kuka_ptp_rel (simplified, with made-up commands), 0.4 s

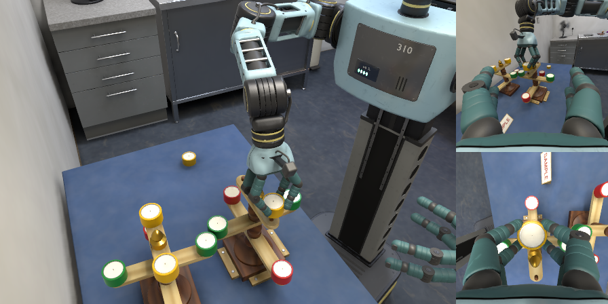R joints 102 7 -100 63 -71 72 -106, 564 47 260, 9 26 -96, 93 -36 -1, 25, tips 19 -20 129, 19 21 130, -19 21 130, -19 -21 130. L joints 24 52 -4 82 136 -86 8, 498 278 331, 16 -99 -7, -98 -15 -13, 112, tips 19 66 131, 19 -66 131, -19 -66 131, -19 66 131. Torso joints 740. Base. Camera 955 352 808, -51 -57 -65, -74 67 -1

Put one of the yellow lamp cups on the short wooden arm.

R: PTP_REL {A1 -0.05, A2 -0.60, A3 -0.15, A4 -0.59, A5 -0.05, A6 0.37, A7 0.49}
R: GRIP(10.5)
L: PTP_REL {A1 0.08, A2 -0.03, A3 -0.04, A4 -0.17, A5 0.00, A6 -0.09, A7 -0.05}
